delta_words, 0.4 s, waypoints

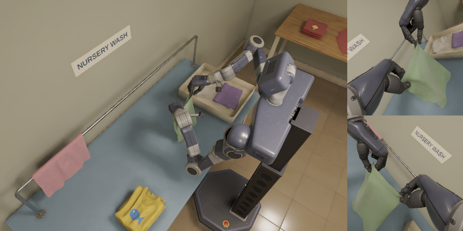R 135 1053 984, -28 96 4, -95 -28 14, 0, tips 15 39 125, 25 50 126, 6 52 127, -10 43 56, -22 42 51. L 52 1091 861, -6 96 28, 17 29 -94, 0, tips 16 -38 125, 25 -52 126, 7 -50 126, -10 -43 56, -22 -42 51. Base. Camera 2218, 2 79 61, 100 -3 0

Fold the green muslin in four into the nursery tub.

R right 38 up 45 away 7 tipaway 1 cw 4 tipleft 1t501519492i497492497m499490494r499500500l501499501 L right 32 up 52 away 6 tipaway 4 cw 6 tipleft 7t501482493i496513495m499509496r500500500l500500500 B500500500
